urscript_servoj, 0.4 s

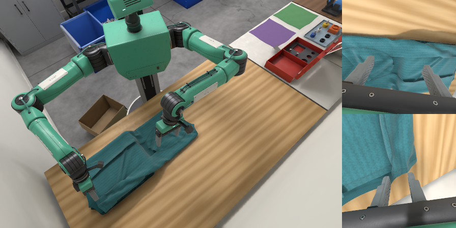R joints 98 57 -102 88 -99 59 -76, 733 -398 943, 47 4 -88, 82 34 45, 32. L joints 104 20 -87 87 99 -83 -91, 636 -8 1085, 16 -22 -96, 34 -90 26, 90. Torso joints 578. Base. Camera 1004 -48 1900, -51 9 -86, 29 95 -7
servoj([1.7043, 0.9932, -1.7870, 1.5365, -1.7360, 1.0287, -1.3232]) # right
rq_move(180) # right
servoj([1.8075, 0.3561, -1.5161, 1.5145, 1.7219, -1.4470, -1.5960]) # left
rq_move(46) # left
set_torso([0.578])
set_base([0.000, 0.000, 0.0000])

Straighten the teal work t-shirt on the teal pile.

servoj([1.7391, 0.9006, -1.7990, 1.4419, -1.6680, 1.2028, -1.3716]) # right
set_base([0.000, 0.000, 0.0004])
